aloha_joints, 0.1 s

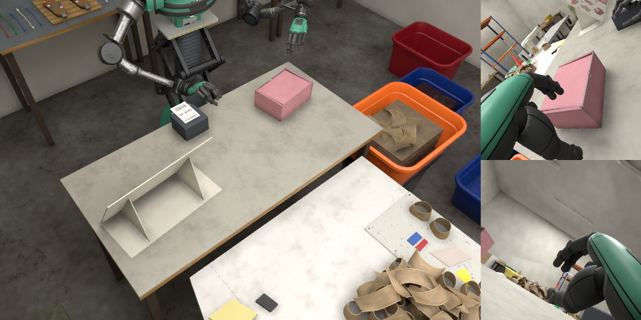R joints 33 55 -83 105 -91 -65 137, 476 -143 82, 91 25 -34, 32 11 94, 31, tips 15 23 125, 24 70 125, 6 70 125, -10 40 66, -21 39 60. L joints 11 22 24 112 70 -92 -48, 453 288 162, 21 -26 -94, -60 72 -34, 83, tips 15 2 124, 24 -95 125, 7 -96 125, -10 -40 66, -21 -39 60. Torso joints 286. Base. Camera 1692 -884 1341, -53 38 -76, 58 82 1
[0.187, 0.378, 0.424, 1.959, 1.230, -1.606, -0.835, 0.86, 0.015, 0.002, 0.124, 0.024, -0.095, 0.125, 0.007, -0.096, 0.125, -0.010, -0.040, 0.066, -0.021, -0.039, 0.060, 0.568, 0.966, -1.450, 1.825, -1.597, -1.141, 2.384, 0.33, 0.015, 0.023, 0.125, 0.024, 0.070, 0.125, 0.006, 0.070, 0.125, -0.010, 0.040, 0.066, -0.021, 0.039, 0.060, 0.286, 0.000, 0.000, 0.000]

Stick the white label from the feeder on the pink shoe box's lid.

[0.186, 0.378, 0.426, 1.959, 1.231, -1.606, -0.837, 0.86, 0.015, 0.002, 0.124, 0.024, -0.096, 0.125, 0.007, -0.096, 0.125, -0.010, -0.040, 0.066, -0.021, -0.039, 0.059, 0.567, 0.965, -1.450, 1.826, -1.597, -1.141, 2.382, 0.33, 0.015, 0.023, 0.125, 0.024, 0.070, 0.125, 0.006, 0.070, 0.125, -0.010, 0.040, 0.066, -0.021, 0.039, 0.060, 0.286, -0.031, -0.028, -0.078]
